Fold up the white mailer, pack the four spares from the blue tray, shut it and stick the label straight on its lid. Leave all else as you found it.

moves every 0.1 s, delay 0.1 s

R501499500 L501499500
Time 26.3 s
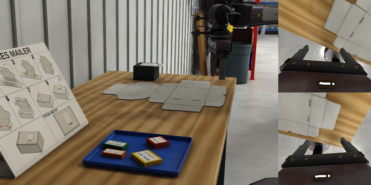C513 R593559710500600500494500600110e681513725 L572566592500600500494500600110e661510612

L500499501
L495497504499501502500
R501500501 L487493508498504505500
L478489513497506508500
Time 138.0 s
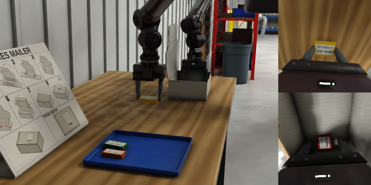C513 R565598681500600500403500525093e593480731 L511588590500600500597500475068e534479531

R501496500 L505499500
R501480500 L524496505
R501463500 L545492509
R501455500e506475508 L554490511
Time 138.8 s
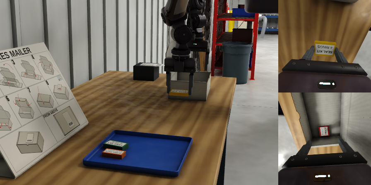C513 R566575686500600500404499527093e601468737 L542583597500600500597500476068e535481530

R504497508 L546486529
L539485535e484497552
L531485540e482483563
L520484545e488477566
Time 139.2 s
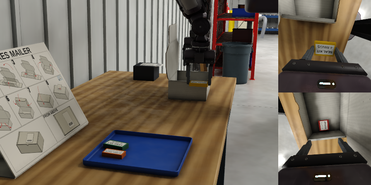C513 R568573690500600500404500528093e608466740 L560577611500600500597500475068e530483546

R501499500 L509483548e496479559
L495484548e500477547
L484488546e503479538
L480501539e505493529
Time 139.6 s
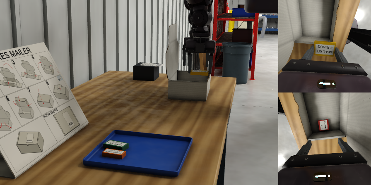C513 R568574691500600500404500528093e608466740 L562570633500600500597500475068e527473572

L482513531e506504523
L490511516
L497503504
hold
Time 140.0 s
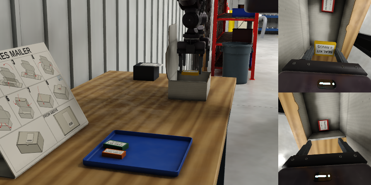C513 R568574690500600500404500528093e607466740 L555573644501600500597499475068e530472583

hold
hold
hold
L500500499
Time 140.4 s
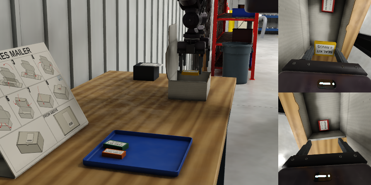C513 R568573690500600500404500528093e608466740 L556573644500600500597500475068e530472583

L500500498
hold
hold
hold
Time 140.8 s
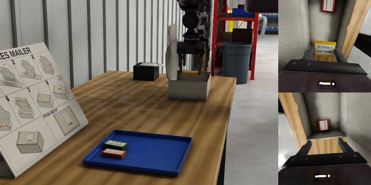C513 R568573690500600500404500528093e608466740 L555573644500600500597500475068e530472582

L501519498
L502537498
L503541498
L501538499501501501500
